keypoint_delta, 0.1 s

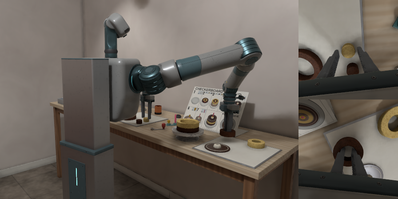R 458 417 1386, 0 100 0, 26 0 -97, 19. L -19 433 1801, 0 100 0, 69 0 -72, 56. Base. Camera 475, 0 17 99, 100 -1 0

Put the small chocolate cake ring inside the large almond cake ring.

R472459507499500504501500495 L500502500500501501500501501
